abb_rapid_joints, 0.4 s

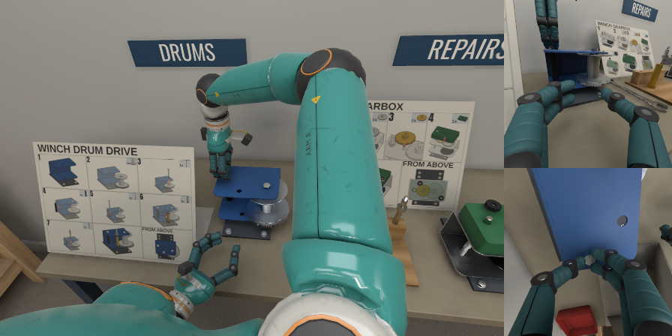R joints 116 45 -110 74 -62 69 64, 566 -137 143, 0 0 -100, -94 34 0, 6, tips 0 -12 146, 12 13 146, -12 10 145. L joints 17 13 -58 112 -59 -31 155, 379 -124 74, 79 -61 0, -61 -79 0, 38, tips 0 28 145, 12 -27 147, -12 -27 146. Torso joints 464. Base. Camera -11 -182 648, 75 -4 -66, -10 -99 -6
T_ROB_R: MoveAbsJ [116.5,44.5,-110.0,74.4,-61.9,68.6,63.9], vmax, fine, tool0;
T_ROB_R: g_MoveTo 6.4;
T_ROB_R: Set_thumb [0.0,-12.2,145.5];
T_ROB_R: Set_index [11.5,12.7,145.8];
T_ROB_R: Set_middle [-11.5,9.8,145.3];
T_ROB_L: MoveAbsJ [17.3,13.5,-58.4,111.6,-58.5,-30.8,155.4], vmax, fine, tool0;
T_ROB_L: g_MoveTo 37.5;
T_ROB_L: Set_thumb [0.0,27.6,145.3];
T_ROB_L: Set_index [11.5,-27.1,146.6];
T_ROB_L: Set_middle [-11.5,-26.9,146.3];
Set_torso [464.2];
Set_base [0.0,0.0,0.0];

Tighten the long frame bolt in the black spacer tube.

T_ROB_R: MoveAbsJ [121.4,43.0,-118.4,75.2,-54.9,64.6,113.2], vmax, fine, tool0;
T_ROB_R: g_MoveTo 0.0;
T_ROB_R: Set_thumb [0.0,-0.4,141.1];
T_ROB_R: Set_index [11.5,6.4,143.6];
T_ROB_R: Set_middle [-11.5,4.7,143.0];
T_ROB_L: MoveAbsJ [17.4,13.6,-58.5,111.9,-58.4,-31.0,155.1], vmax, fine, tool0;
T_ROB_L: g_MoveTo 38.1;
T_ROB_L: Set_thumb [0.0,27.7,145.3];
T_ROB_L: Set_index [11.5,-27.4,147.0];
T_ROB_L: Set_middle [-11.5,-27.2,146.3];
Set_torso [463.3];
Set_base [-0.1,0.1,0.0];
